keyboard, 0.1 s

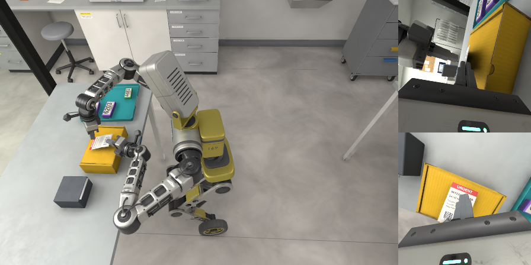R -530 921 717, -19 98 -11, -52 0 85, 0. L -448 937 695, -86 19 47, 21 98 -1, 0. Base. Camera 1049, -2 78 62, 100 2 0

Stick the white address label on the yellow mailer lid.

R> f3 s3 L> d2 f6 x1
